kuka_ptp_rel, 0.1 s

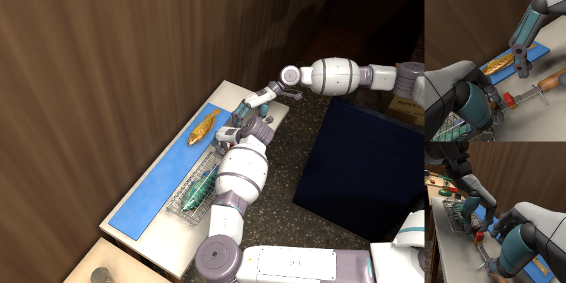R joints 80 47 -70 88 118 -40 -40, 763 -94 88, -4 47 -88, 53 76 38, 46, tips 21 25 153, 34 93 155, 9 91 154. L joints 86 33 -79 104 -147 82 -100, 753 28 55, 1 -5 -100, -99 -15 0, 16, tips 22 -38 153, 30 -75 154, 6 -74 154. Torso joints 491. Base. Camera 260 701 1167, 40 -47 -79, -75 -66 1

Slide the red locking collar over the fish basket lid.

R: PTP_REL {A1 0.95, A2 0.91, A3 0.36, A4 0.36, A5 0.56, A6 -1.04, A7 0.40}
R: GRIP(45.7)
L: PTP_REL {A1 0.54, A2 0.10, A3 0.29, A4 0.45, A5 0.55, A6 0.60, A7 -0.13}
L: GRIP(31.0)
L: SET_thumb({thumb_x 0.0, thumb_y 3.8, thumb_z 0.0})
L: SET_index({index_x 0.0, index_y -4.5, index_z 0.0})
L: SET_middle({middle_x 0.5, middle_y -5.3, middle_z -0.4})
